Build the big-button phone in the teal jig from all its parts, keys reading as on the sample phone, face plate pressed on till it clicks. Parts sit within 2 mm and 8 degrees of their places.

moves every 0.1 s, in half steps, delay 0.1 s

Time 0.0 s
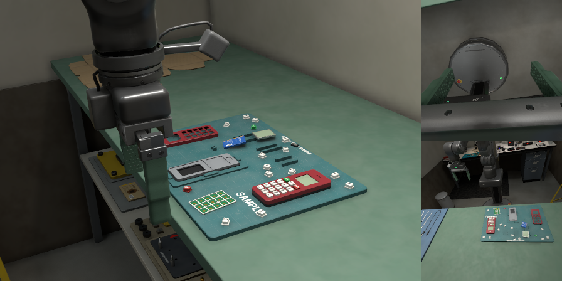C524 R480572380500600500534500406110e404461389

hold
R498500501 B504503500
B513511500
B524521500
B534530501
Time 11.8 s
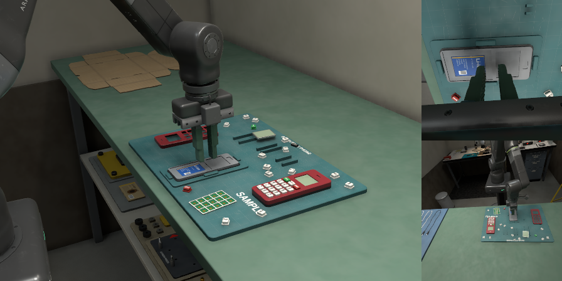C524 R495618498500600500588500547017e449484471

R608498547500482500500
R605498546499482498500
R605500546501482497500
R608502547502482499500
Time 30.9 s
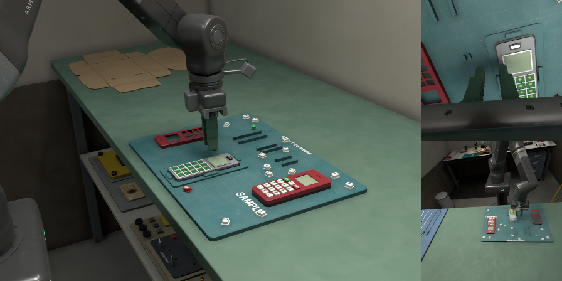C524 R497617512500600500526500403019e449488477

R567500599501528497500
R567500599501528497500
R566502596502526499500
R552506575502520499500
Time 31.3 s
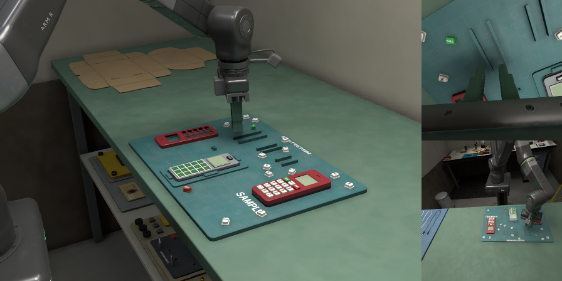C524 R511618534500600499505499400019e455501488

R534510547502514499500
R514516523
R505520507
R500512500
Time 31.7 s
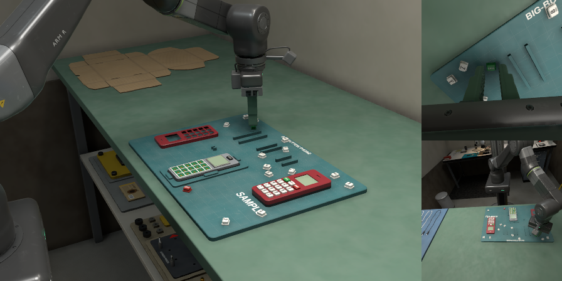C524 R519621545499600499494499400019e460513494

hold
R499498496
hold
hold
hold
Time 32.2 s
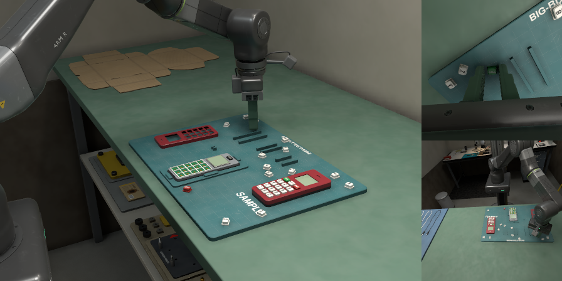C524 R519623546500600500494500400019e460514495

R499498498500500500490
hold
hold
hold
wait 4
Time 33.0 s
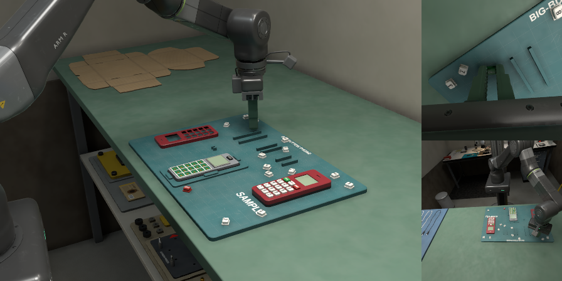C524 R519623546500600500494500400012e460514495

R497492499500500500497
R497480499500500500507
R494474489500498500500
R485474476500494500500
R471480453502486499500
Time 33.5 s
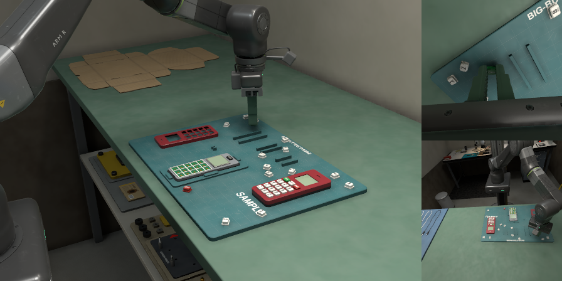C524 R519620545500600499495499400011e459512494

R454484429500478500500
R442490414500474500500
R438494409500472500500
R439498407500472500500
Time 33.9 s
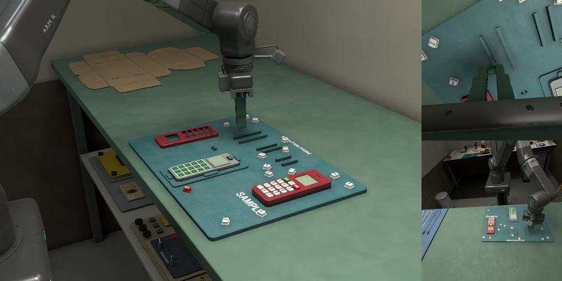C524 R510617532500600500509500400011e454499486

R439498407498472501500
R440498409498472501500
R440500409500472500500
R447502421500476500500
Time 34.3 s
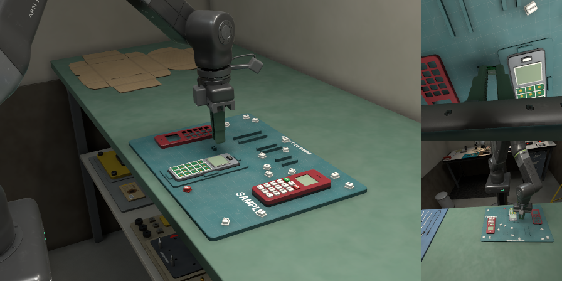C524 R497617513500600500530500404011e448487477

R461502444498484501500
R478502468498490501500
hold
hold
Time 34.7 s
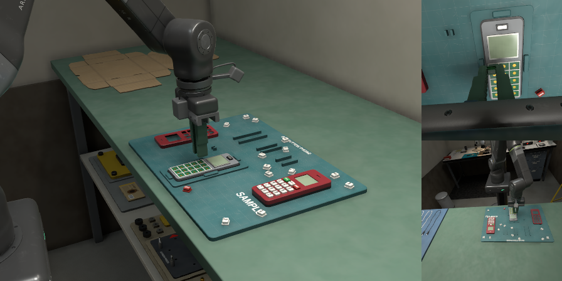C524 R489617500500600500542500409011e445482472

hold
R499498498
hold
R499506498
R499514498
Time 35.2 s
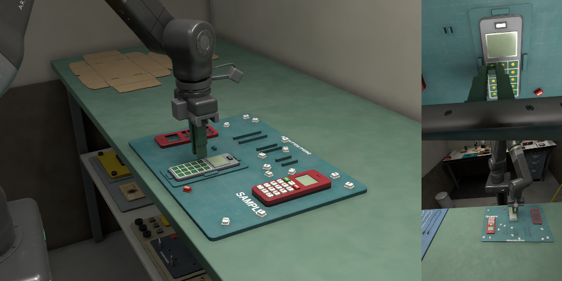C524 R489617500500600499542500409011e445482472

R499514498
R499508496
hold
R499502498
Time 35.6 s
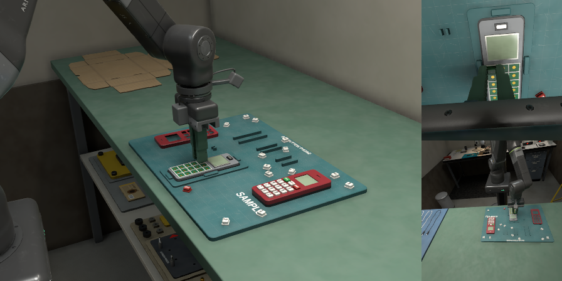C524 R489620500500600499542500409011e446484473

hold
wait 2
R497498499500500500510
R497498499500500500508
hold
